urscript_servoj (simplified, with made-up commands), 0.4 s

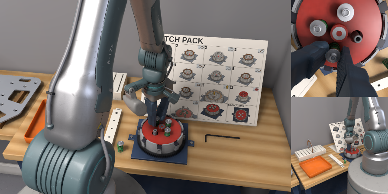R joints -2 28 130 1 21 -62, 432 11 78, -1 0 -100, -89 46 1, 18. Torso joints 257. Camera -203 -259 754, 70 33 -64, 43 -90 0
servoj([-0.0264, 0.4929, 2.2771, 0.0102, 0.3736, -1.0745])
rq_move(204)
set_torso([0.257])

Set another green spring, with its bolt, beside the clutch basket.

servoj([-0.1095, 0.3574, 2.3205, 0.0069, 0.4617, -0.7272])
rq_move(213)
